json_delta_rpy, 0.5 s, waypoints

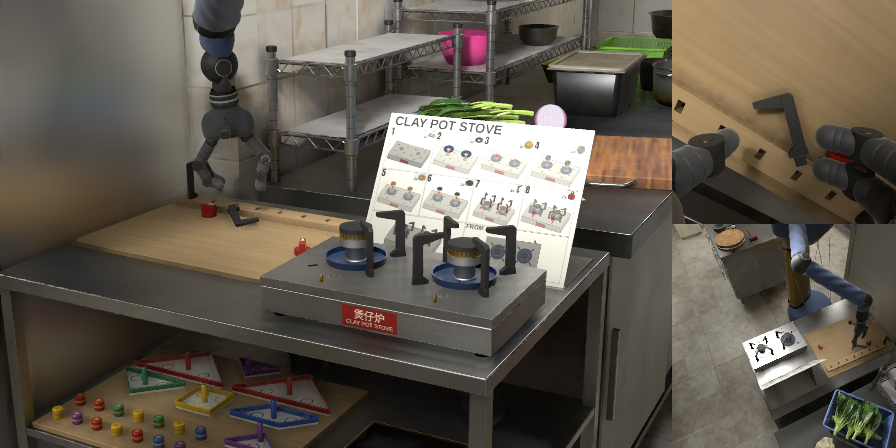R 831 -607 882, 11 -7 -99, 1 100 -7, 65, tips 0 -52 177, 15 35 164, -15 36 165. Base. Camera -1323 -909 1450, 96 4 -29, 4 -100 -2

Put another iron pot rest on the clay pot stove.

{"arm": {"position": {"x": 7.8, "y": 11.3, "z": -38.8}, "rotation": {"roll": -4.4, "pitch": -1.0, "yaw": 18.0}, "grip": 0.22, "thumb": {"thumb_x": 0.0, "thumb_y": 22.9, "thumb_z": -18.2}, "index": {"index_x": 0.0, "index_y": -10.5, "index_z": -3.8}, "middle": {"middle_x": 0.0, "middle_y": -10.5, "middle_z": -4.7}}}
